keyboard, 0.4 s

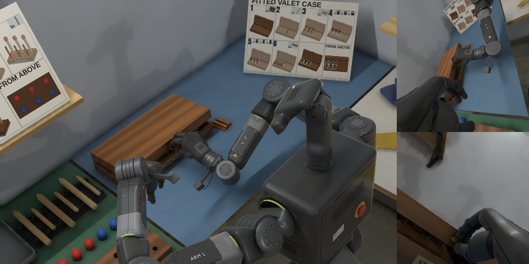R -144 1399 1400, -63 50 59, -37 -86 34, 3, tips 15 36 125, 23 53 125, 6 53 125, -10 43 56, -22 42 51. L -182 1274 1092, 0 100 0, -19 0 -98, 43, tips 15 -18 124, 24 -76 125, 6 -76 125, -10 -40 66, -21 -40 59. Base. Camera 1496, -3 69 72, 100 5 0

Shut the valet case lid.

R> d2 f20 s2 x2 index 0 1 1
